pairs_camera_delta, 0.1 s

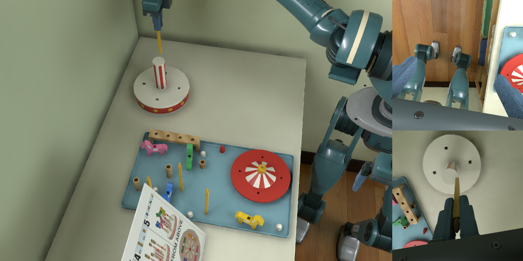R -116 -325 1196, 0 57 82, 23 -80 55, 7. L 425 146 885, 1 58 82, -91 -33 24, 110. Base. Camera 1870, -1 -58 -82

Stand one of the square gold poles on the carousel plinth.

R: position x=+1 y=-3 z=+24 rotation rx=+0.0 ry=-0.6 rz=-0.8 grip=-7 | L: position x=+0 y=+0 z=+0 | base forward=+0 left=+0 turn_left=+0.0
